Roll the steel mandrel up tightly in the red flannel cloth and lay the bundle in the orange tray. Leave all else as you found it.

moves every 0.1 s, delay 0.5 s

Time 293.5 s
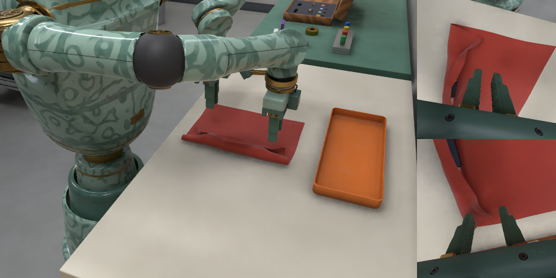C536 R537632441503600508536492593040e478566395 L501625464499600499536501593017e535544524

R484485510529500489500 L534486537501493499500
R483485510529500489516 L534486538501493499507
R481490510527500489500 L534486538502493500500
R480496509524500491500 L535486537502493500507
R483504507516500494500 L533487535501493500500
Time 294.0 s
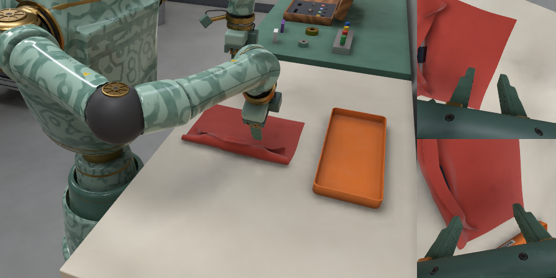C536 R530626446520584551530445578076e462579374 L518614483499600499527502596035e533541553

R488510506508500497500 L531488533501493500503
R493508504 L524490526501495499500
R497504502501500500500 L516494518501497499500
R499501500 L508497509
L503499503501499500500
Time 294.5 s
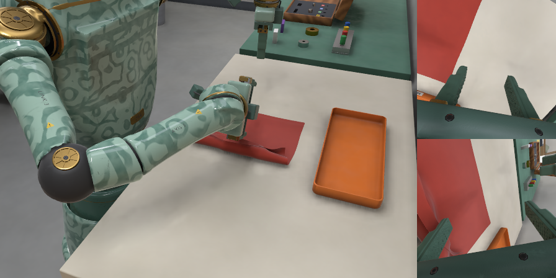C536 R521620450532546583516411543109e443600365 L536607502499600499515501599057e525545574

hold
hold
hold
R499503499
R498506498
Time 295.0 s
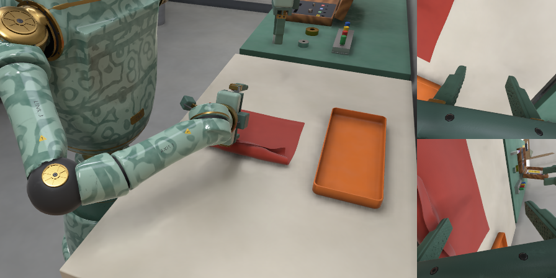C536 R518623452534539586514408536109e438606366 L547602514500600499508501600060e521549582

R498505497
R499505499
R502506505 L500499500
R504507512
R507509519
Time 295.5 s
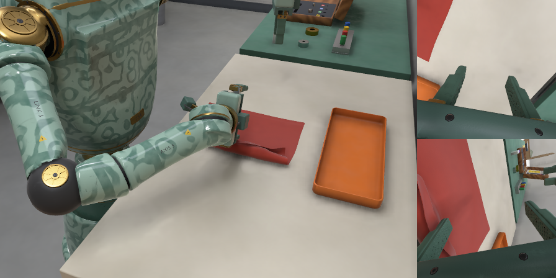C536 R518624451533539586514408536109e438606366 L547602514499600500507500600060e521548582

R509510524
R510512528
R510514529
R510513528
R510513528
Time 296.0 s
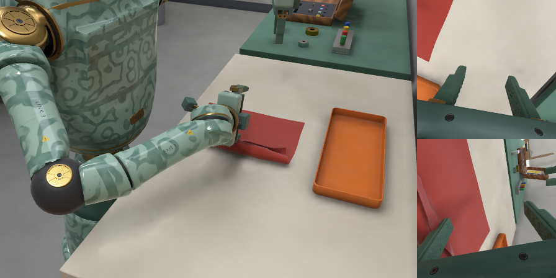C536 R519625454534539586514408537106e439607367 L547602514500600500507500600060e521548582

R510512526
R508511523
R504509514
hold
hold
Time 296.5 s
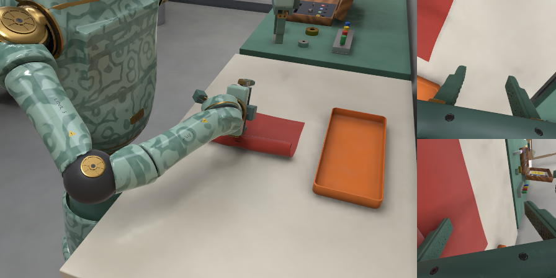C536 R524628468533540585514408538106e449609375 L547602514500600500507500600060e521548582

hold
hold
hold
hold
hold
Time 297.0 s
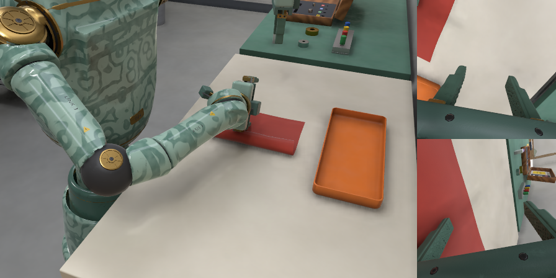C536 R527630475533541585514409538106e455610381 L547602514500600500507500600060e521548582

R501499505
R501493506
R496488495
R490485480
R487486471
R488488471
